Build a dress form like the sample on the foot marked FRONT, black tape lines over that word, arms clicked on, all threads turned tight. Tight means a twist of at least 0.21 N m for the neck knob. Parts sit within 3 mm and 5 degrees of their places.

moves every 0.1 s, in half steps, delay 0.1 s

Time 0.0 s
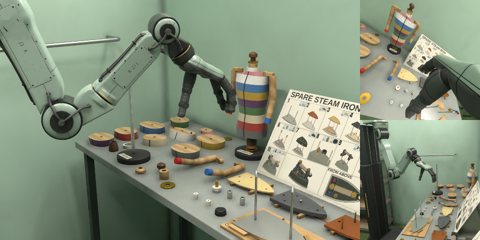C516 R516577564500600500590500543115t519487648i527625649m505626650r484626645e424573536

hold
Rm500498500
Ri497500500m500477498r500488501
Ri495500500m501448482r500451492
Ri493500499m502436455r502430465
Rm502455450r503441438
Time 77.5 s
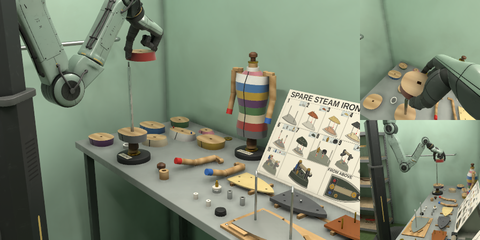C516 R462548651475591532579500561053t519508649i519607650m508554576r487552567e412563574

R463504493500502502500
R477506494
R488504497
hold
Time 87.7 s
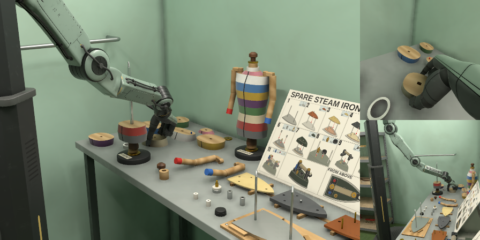C516 R472640694464591519549501587048t520510649i520602650m508552588r487548578e431549598

Rm500500496r500500496
Rt500521498i501480498m500500496r500500497
Rm500500496r500500497
Rt501520498m500500496r500501497
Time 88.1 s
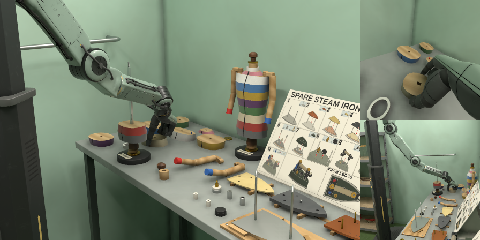C516 R472640694464591519549501587047t519511649i519601650m508552582r487549573e431549598

hold
R500486500m500500496r500501497
R500456500
R503430497m500501497r500501497
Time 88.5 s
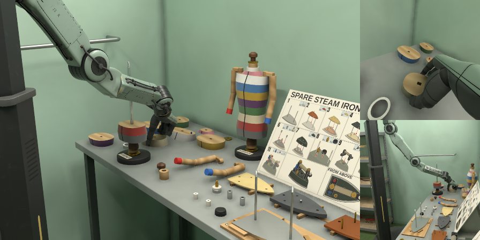C516 R472638694464591519549501587047t519511649i519601650m508552578r487550570e429551596

R508412494
R513406489
R519402480500502500500m500501499r500501499
R522404470500504502500
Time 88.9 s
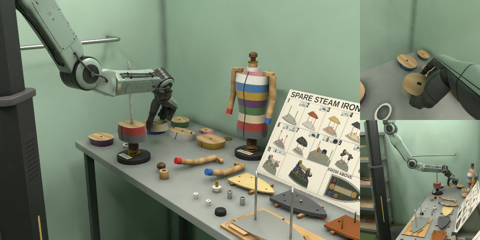C516 R475618692465592520549500587047t519511649i519601650m508553576r487551568e425555589

R519402464500506502500
R515406458500508502500
R512406453500508502500
R508408451500508502500
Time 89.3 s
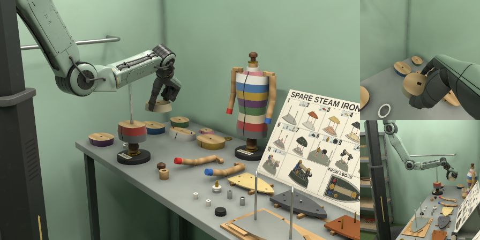C516 R478597683466592522554500584048t519511649i519601650m508554576r487551567e422558584

R506406450500510502500
R502408449500510502500
R494408449500512502500
R482410446498514501500
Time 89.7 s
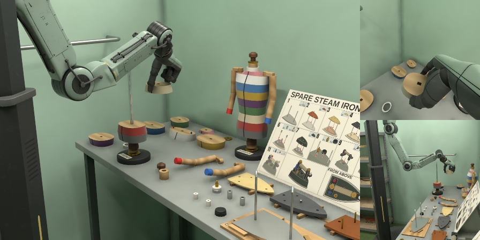C516 R479576672468591526562499579048t519511649i519601650m508554576r487551567e421559579

R472414448498518501500
R465418450500520502500
R462424453500520502500
R465436460498518501500
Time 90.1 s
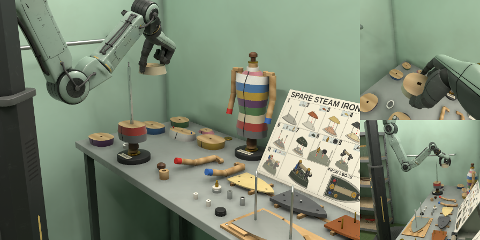C516 R472556659473591531574499567048t519511649i519601650m508554576r487551567e417561576

R470450470498512501500
R480464481500508502500
R490482491
hold
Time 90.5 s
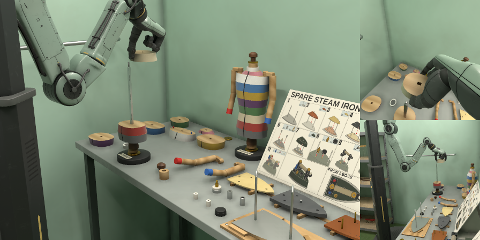C516 R467548654475591533579499561048t519511649i519601650m508554576r487551567e416561576

R500500500498500500500
hold
hold
hold
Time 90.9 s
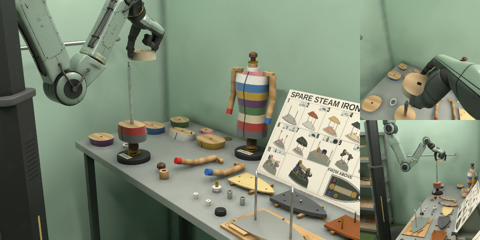C516 R467548654475592532579500561048t519511649i519601650m508554576r487551567e416561577

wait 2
R471500491500498500500
R443500482500496500500
R442504484
R458506487498498500500
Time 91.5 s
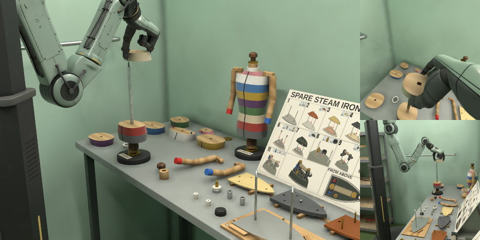C516 R459548652475592532578500562048t519511649i519601650m508554576r487551567e411563573

R479504493
R496502499
hold
hold
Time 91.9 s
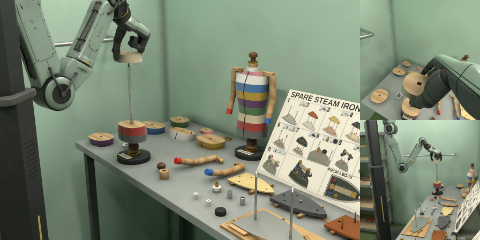C516 R455549651475592531578500563048t519511649i519601650m508554576r487551567e409564572

hold
hold
hold
R500498500
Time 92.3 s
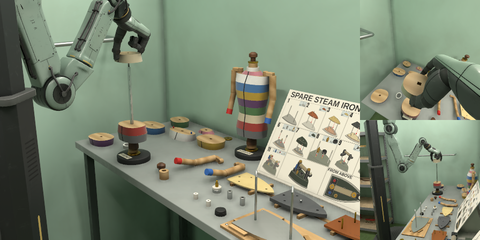C516 R455549651475592531578500563048t519511649i519601650m508554576r487551567e409564572

hold
hold
hold
R500502500
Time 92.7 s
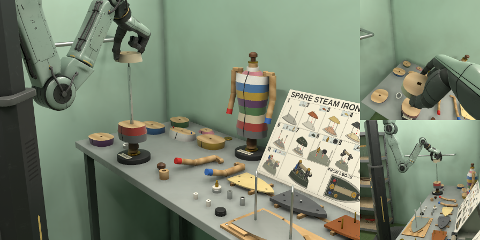C516 R455549651475592531578500563048t519511649i519601650m508554576r487551567e409564572

R500506500
R500510500t500520498
R498510500
R498510500
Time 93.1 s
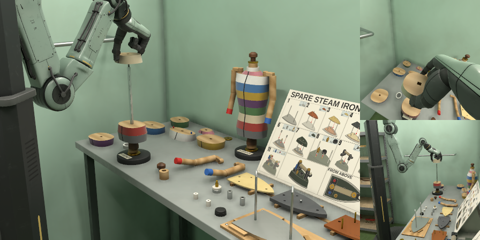C516 R455551651475592531578500563048t519511649i519601650m508554576r487551567e408564571

R500510500
R500510500
R500510500
R500508500
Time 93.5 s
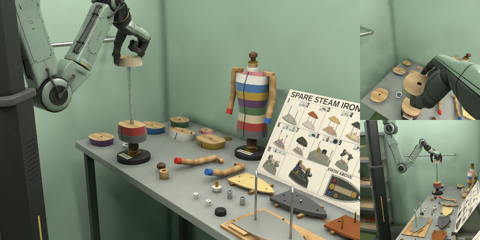C516 R455553651475592531578500563048t518511648i519601650m508554576r487551567e406564570

R500508498
R500510498
R500510500
R500506500
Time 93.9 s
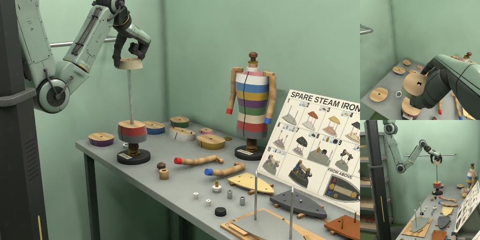C516 R455555651475592531578500563048t518511648i519601650m508554576r487551567e405565568

R500502500
hold
hold
R500522500
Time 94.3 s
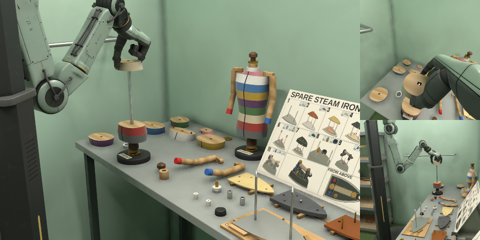C516 R455556651475592531578500563048t518511648i519601650m508554576r487551567e405565568

R500546500
R498568500
R498582500502498500500
R500594500
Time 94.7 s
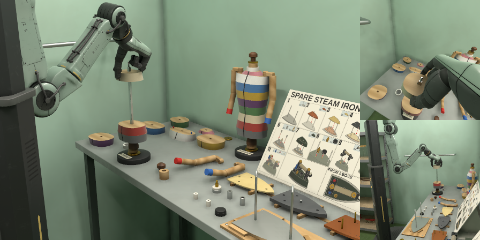C516 R455572651474592530577501564048t518510648i519601650m508554576r487551567e397566561

R500602500t503520499
R498604500500500498500
R498600500500498498500
R498588500
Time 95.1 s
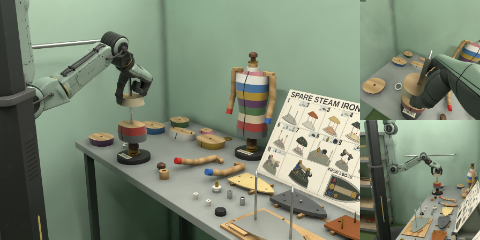C516 R455595651474592530576501565048t519510649i519601650m508554576r487551567e390566554

R500574500
R500554500
R498536500500500500500
R498518500
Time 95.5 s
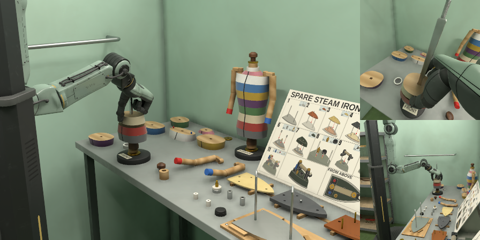C516 R455605651474592530576501565048t519510649i519601650m508554576r487551567e388566552

Rt501516499i502485499
Rt500505500i500495500
Rt500499500i499500500
Ri500501500
R500500500t500499500
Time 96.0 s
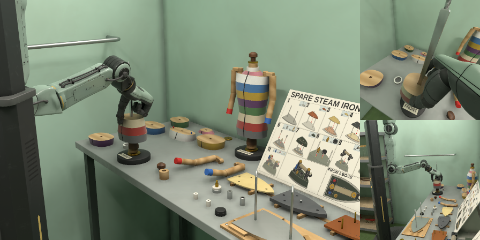C516 R455606651474592530576500565051t519508649i519603650m508554576r487551567e388566552

Rt500499500
Rt500497500i500502500
Rt500494500i500506500m500499504r500499503
Rt501494500i501508500m500499507r500497507
Ri501505500m500500507r500497508
Rm500500507r500499507
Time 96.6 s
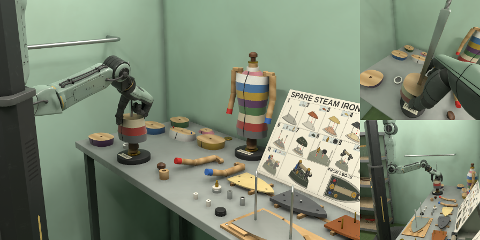C516 R455606651474592530576501565060t519502649i520610650m508553582r487548574e388566552

Rm500500506r500500505
Rm500499505
Rm500500503r500500502
Rm500500502
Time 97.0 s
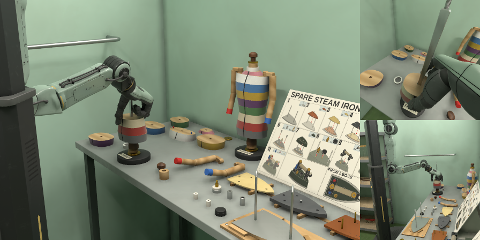C516 R455606651474592530576501565061t520502649i520610650m508552588r487548579e388566552

Rt500501500
hold
R502496499t500499500i500501500
R514468487t500496500i500503500
R529438476500502500500
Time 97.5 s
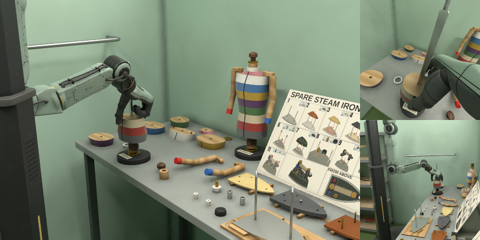C516 R456603650474592530576501565063t520500649i520612650m508553590r487549579e388566552

R546424474500510498500
R558420481500520498500i500501500
R563418505500528498500
R561420530499532498500
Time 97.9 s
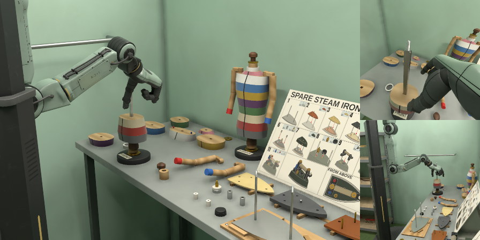C516 R470583648481592535586499551066t520498649i520614650m508553590r487549579e394566557

R556426549499532496500
R551428562500530492500
R537430565500530492500
R527432566500530494500
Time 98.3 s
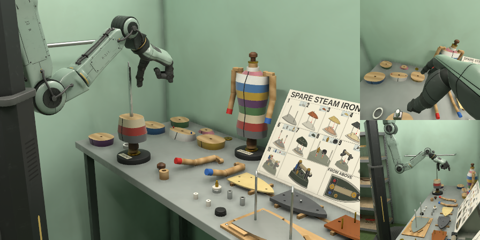C516 R480568661494592538596495529066t520498649i520614650m508553590r487549579e406564570

R519442556499528496500
R515456541499522498500
R507476520500510498500
R503492505
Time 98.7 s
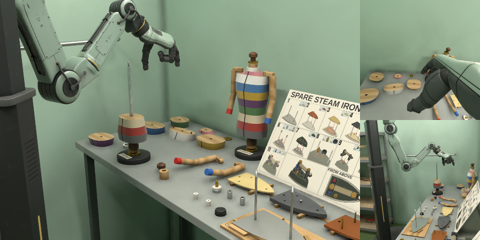C516 R483560668500593538598494517066t520498649i520614650m508553590r487549579e412561582

hold
R500498500500500500500
hold
hold
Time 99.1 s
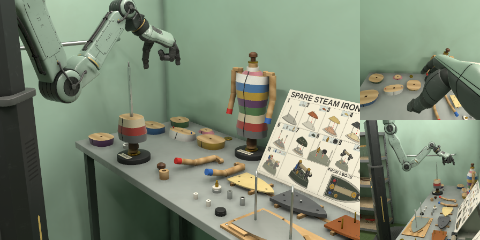C516 R483560668500593538598493517066t520498649i520614650m508553590r487549579e412561582

hold
hold
B503500501
B510500504
B520500508
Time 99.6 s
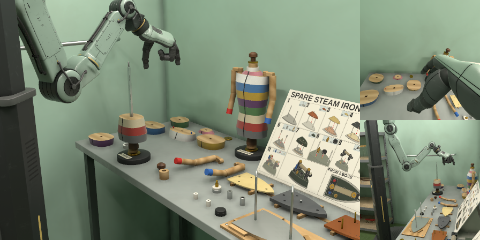C516 R483560669500593538598493517066t520498649i520614650m508553590r487549579e412561584

B531500512
B540501516
B547501519
B552501519
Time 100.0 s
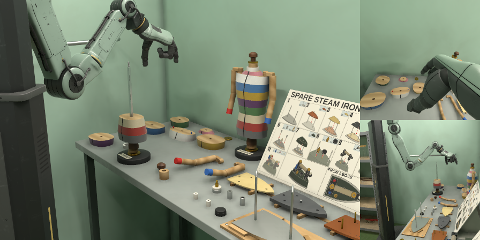C516 R480560688498593538597493521066t520498649i520614650m508553590r487549579e413561602

B556501521
R498500500 B558501522
B556501522
B553501521
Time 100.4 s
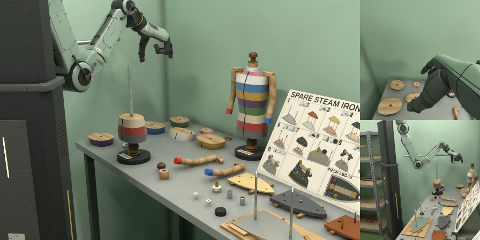C516 R474560722495593537596493528066t520498649i520614650m508553590r487549579e413561628

B548501519
R501496496 B542501516
B533501512
R501498496 B522500507
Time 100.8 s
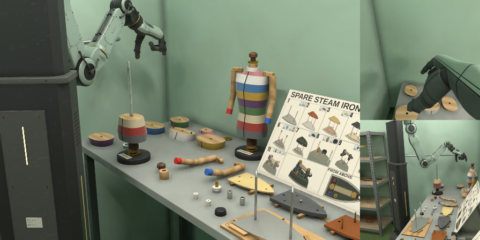C516 R468560743494593537594493533066t520498649i520614650m508553590r487549579e412561648

B512500503
hold
hold
hold
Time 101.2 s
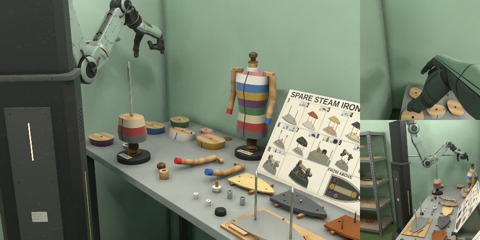C516 R467560748493593537594493534066t520498649i520614650m508553590r487549579e412561651

hold
hold
hold
hold
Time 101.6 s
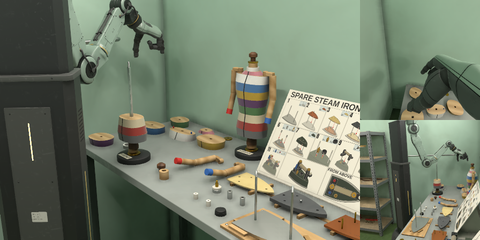C516 R467560748493593537594493534066t520498649i520614650m508553590r487549579e412561650

hold
R518530502500506502500
R536562505501512504500
R544582507501510504500
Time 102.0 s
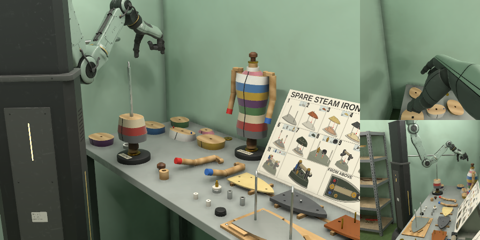C516 R470566748493592537595495530066t520498649i520614650m508553590r487549579e412561649

R547588510501508502500
R547592510501504502500
R543594511501502502500
R540596512
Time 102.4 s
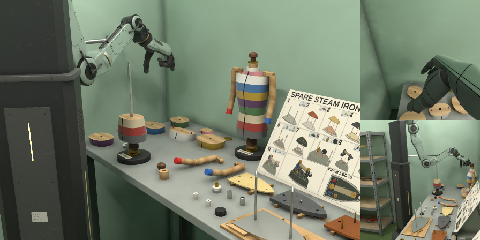C516 R480586751492592538596498527066t520498649i520614650m508553590r487549579e413562647

R540596514502504500500
R539596516502508500500
R538594514502510500500
R538594514502512500500
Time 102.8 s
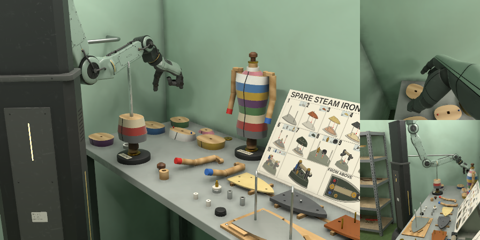C516 R489607754492592539597499523066t520498649i520614650m508553590r487549579e417560650

R536594513502514500500
R531588510502512500500
R523578506500508500500
R514560503500504500500
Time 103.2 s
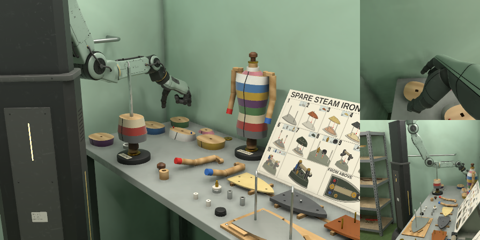C516 R496625756494591540599500515066t520498649i520614650m508553590r487549579e422557656

R506542501
R500524498
hold
hold
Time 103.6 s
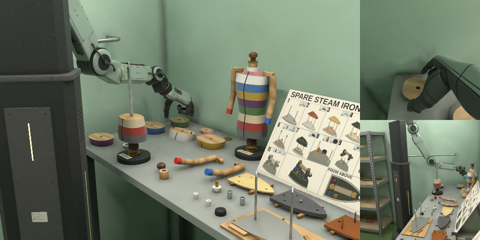C516 R497632757494591540599500514066t520498649i520614650m508553590r487549579e423556658

R500500500
hold
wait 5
R502500500
hold
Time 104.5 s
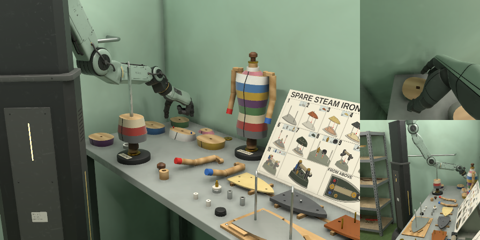C516 R497632757494591540599500514066t520498649i520614650m508553590r487549579e423555659

hold
hold
R500510498
R501522496
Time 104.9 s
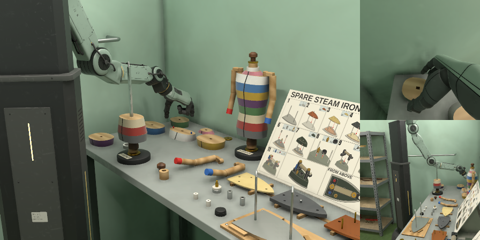C516 R497633756494591540599500514066t520498649i520614650m508553590r487549579e424555659

R502526499500498500500
R502526500
R500520500
R498516500
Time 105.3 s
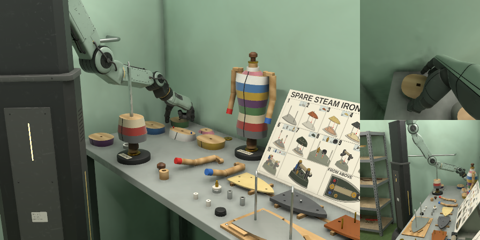C516 R498639756494591540599500515066t520498649i520614650m508553590r487549579e425554661

hold
hold
R500500498
hold
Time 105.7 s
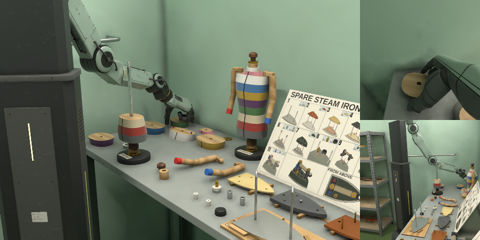C516 R497640756494591540599500515066t520498649i520614650m508553590r487549579e426554661

Rt500504500i500496500
Rt500505500i500495500
Rt500505500i500495500
Rt500505500i500495500
Rt500505500i500495500
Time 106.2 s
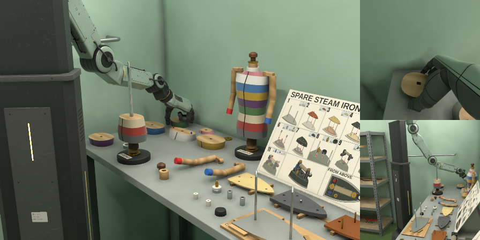C516 R497640756494591540599500515058t520503649i520609650m508553590r487549579e426554661

Rt500505500i500495500
Rt500505500i500495500
Rt500505500i500495500
Rt500503500i500497500
Rt500510500i501489500m500500497r500500498
Rt500518499i501482499m500499496r500500496
